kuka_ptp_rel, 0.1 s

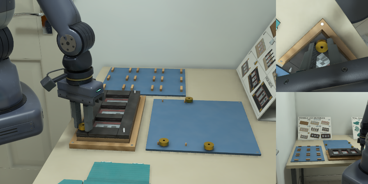R joints 49 26 125 0 29 102, 234 -203 48, 0 1 -100, -48 88 1, 24. Torso joints 492. Base. Camera -37 -962 480, 45 80 -40, 86 -50 -2

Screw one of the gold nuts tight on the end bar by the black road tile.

PTP_REL {A1 0.04, A2 0.00, A3 0.01, A4 0.10, A5 -0.04, A6 11.81}
GRIP(21.9)
